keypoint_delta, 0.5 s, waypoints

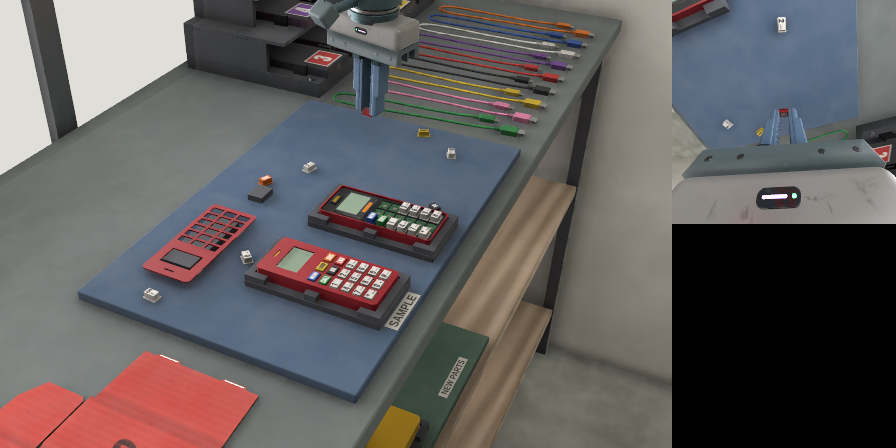R 46 490 992, -1 100 0, -77 -1 64, 12. Camera 556, 0 57 82, 100 0 0

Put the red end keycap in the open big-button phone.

R512495374502501528500501466
